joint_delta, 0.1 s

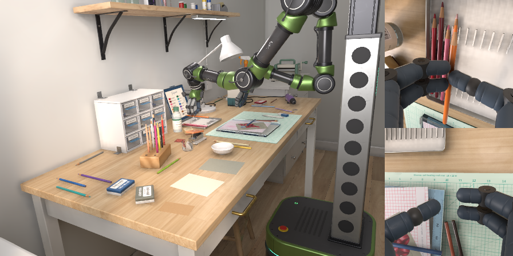R joints -13 -10 120 45 -81 94, 461 -43 817, 38 18 -91, 12 -98 -15, 17, tips 0 -18 129, 12 17 130, -12 16 130. L joints -12 32 68 18 -95 105, 645 112 790, 0 36 -93, 1 -93 -36, 0, tips 0 8 129, 12 -7 131, -12 -7 131. Torso joints 559. Base. Camera -187 1455 1188, 51 -81 -28, -86 -51 -6

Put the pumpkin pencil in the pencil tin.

R500500500500500500501t500500500i500499499m500499499 L500498471500530492500t500486490i500513492m500513492 B500500500
